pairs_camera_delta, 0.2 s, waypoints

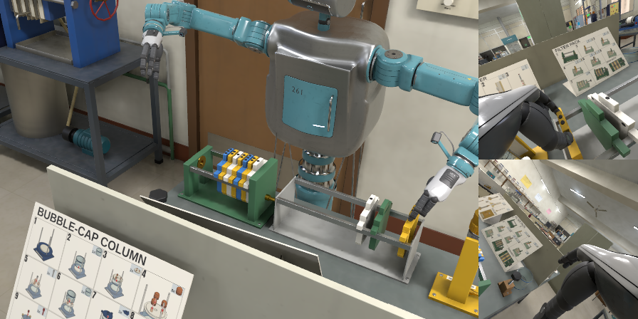R -258 -253 1540, -6 100 6, -6 6 -100, 96, tips 15 -12 123, 21 106 124, 4 106 125. L 436 129 1291, -38 70 60, 51 -39 77, 24, tips 15 -20 124, 15 -74 126, 7 -44 70. Base. Camera 961, 2 -85 -53

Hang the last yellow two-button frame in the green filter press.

R: position x=+0 y=+0 z=+0 index index_x=+0 index_y=+0 index_z=+0 middle middle_x=+0 middle_y=+0 middle_z=+0 | L: position x=+0 y=-40 z=-25 rotation rx=-0.1 ry=+0.0 rz=+0.0 grip=-14 thumb thumb_x=+1 thumb_y=-7 thumb_z=-1 index index_x=+1 index_y=+6 index_z=-1 middle middle_x=+0 middle_y=+0 middle_z=-3
